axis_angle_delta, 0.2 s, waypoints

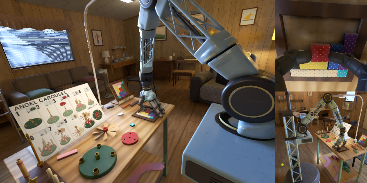R 583 -187 22, -3 0 -100, -99 -10 3, 31, tips 0 -30 158, 30 106 170, 0 25 160, -30 114 166. Base. Camera 91 484 493, 62 -71 -35, -77 -64 -7

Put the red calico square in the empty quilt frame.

position: -0.1 0.0 0.1; gripper: 2.8; thumb: 0.0 0.1 0.0; index: 0.0 -0.1 0.0; middle: 0.0 -0.1 0.0; ring: 0.0 0.0 0.0
